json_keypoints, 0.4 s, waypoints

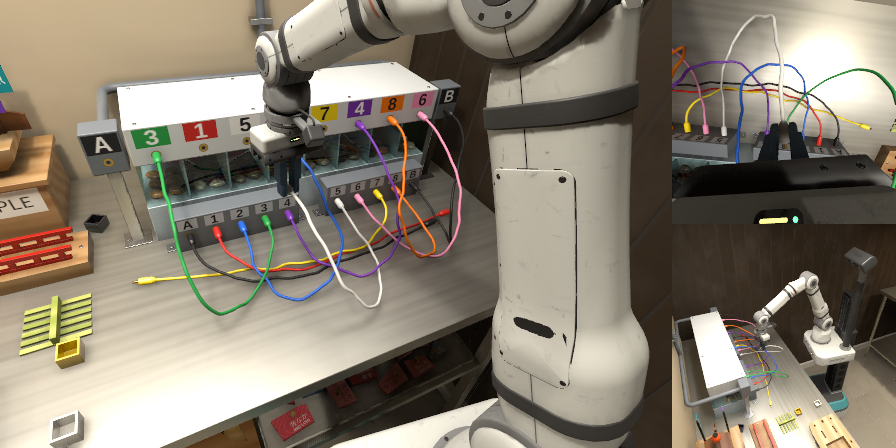R 550 159 214, 0 0 -100, -35 93 -1, 13. Base. Camera -1 259 615, 71 -25 -65, -28 -96 7
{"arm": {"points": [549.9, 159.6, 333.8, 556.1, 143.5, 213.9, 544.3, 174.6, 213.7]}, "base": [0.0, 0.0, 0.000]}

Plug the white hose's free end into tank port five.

{"arm": {"points": [647.3, 198.1, 349.5, 650.1, 188.0, 229.6, 646.2, 208.0, 229.5]}}
